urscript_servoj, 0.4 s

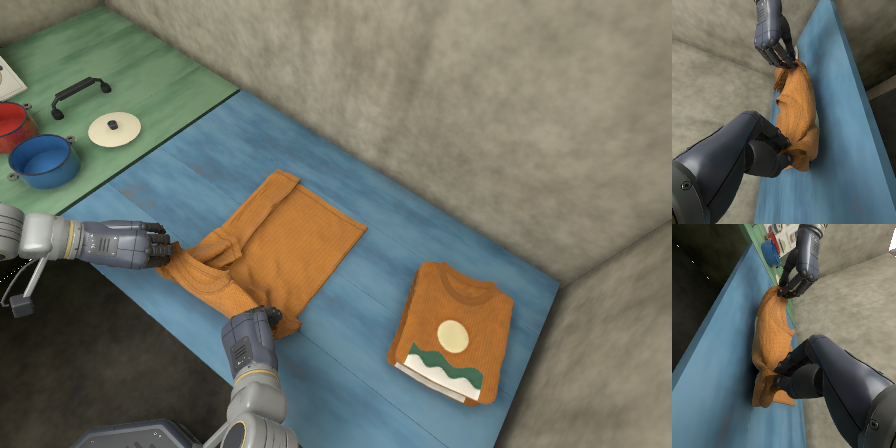R joints 27 10 -28 106 45 -71 -80, 498 -93 876, 56 7 -83, 22 95 23, 0, tips 17 41 125, 23 54 127, 5 49 126, -12 47 121, -28 48 109. L joints 74 59 -107 113 43 -32 -20, 482 143 879, 52 3 -85, -42 88 -23, 0, tips 15 -39 124, 22 -54 127, 3 -53 126, -13 -47 121, -28 -49 110. Torso joints 562. Base. Camera 382 -254 1531, 48 25 -84, 61 -79 11
servoj([0.4773, 0.1745, -0.4906, 1.8537, 0.7816, -1.2374, -1.3903]) # right
rq_move(255) # right
set_thumb([0.017, 0.041, 0.125]) # right
set_index([0.023, 0.054, 0.127]) # right
set_middle([0.005, 0.049, 0.126]) # right
set_ring([-0.012, 0.047, 0.121]) # right
set_little([-0.028, 0.048, 0.109]) # right
servoj([1.2921, 1.0271, -1.8659, 1.9741, 0.7566, -0.5611, -0.3558]) # left
rq_move(255) # left
set_thumb([0.015, -0.039, 0.124]) # left
set_index([0.022, -0.054, 0.127]) # left
set_middle([0.003, -0.053, 0.126]) # left
set_ring([-0.013, -0.047, 0.121]) # left
set_little([-0.028, -0.049, 0.110]) # left
set_torso([0.562])
set_base([0.000, 0.000, 0.0000])

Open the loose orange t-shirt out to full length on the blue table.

servoj([0.5176, -0.0341, -0.4651, 1.8903, 0.8123, -1.1208, -1.6522]) # right
set_thumb([0.020, 0.077, 0.105]) # right
set_index([0.019, 0.031, 0.116]) # right
set_middle([0.005, 0.038, 0.120]) # right
set_ring([-0.012, 0.048, 0.122]) # right
set_little([-0.028, 0.049, 0.109]) # right
servoj([1.5115, 0.8876, -2.0751, 2.0180, 0.5206, -0.4445, -0.4122]) # left
set_thumb([0.019, -0.075, 0.105]) # left
set_index([0.019, -0.032, 0.116]) # left
set_middle([0.005, -0.042, 0.120]) # left
set_little([-0.028, -0.050, 0.109]) # left
set_base([0.000, 0.000, 0.0001])
